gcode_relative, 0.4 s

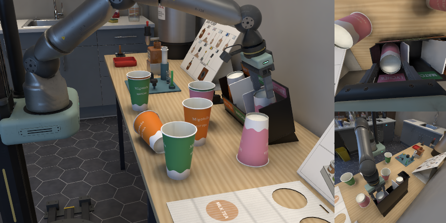R 698 -307 167, 32 -1 -95, 0 100 -1, 71. Camera 180 -1163 502, 23 89 -39, 97 -25 0

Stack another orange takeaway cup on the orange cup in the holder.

G91 G1 X-69.2 Y-1.5 Z29.1 A9.2 B-0.6 C-12.6 S81.3
